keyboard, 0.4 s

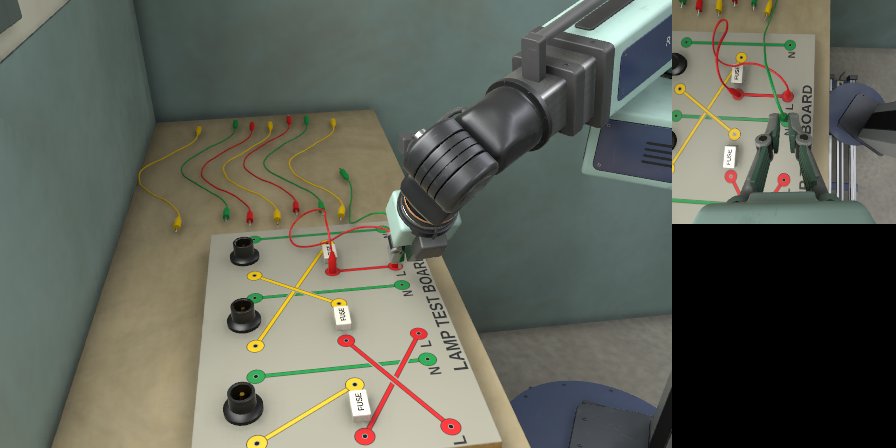R 81 463 667, -12 82 55, 98 0 20, 10. Base. Camera 528, -1 53 85, 100 2 0

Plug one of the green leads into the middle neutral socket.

> f9 x10
